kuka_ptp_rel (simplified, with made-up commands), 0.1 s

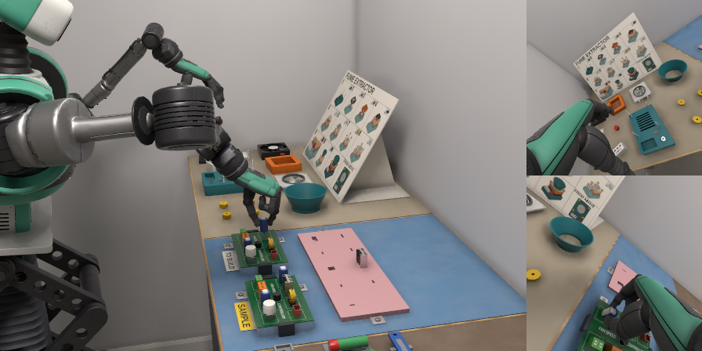R joints 108 33 -118 110 -129 69 -78, 517 -79 57, 0 0 -100, 98 -19 0, 5, tips 15 32 124, 16 59 125, 7 45 63, -10 42 56, -22 42 51. L joints 34 56 1 121 56 -98 25, 478 332 233, 0 0 -100, -100 0 0, 96, tips 15 12 123, 21 -106 124, 4 -106 125, -13 -107 122, -28 -104 102. Torso joints 235. Base. Camera 141 -1266 622, 28 89 -35, 95 -32 -4

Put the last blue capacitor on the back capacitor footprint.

R: PTP_REL {A1 -0.08, A2 -0.53, A3 0.10, A4 -0.62, A5 0.89, A6 0.51, A7 -0.26}
R: GRIP(0.0)
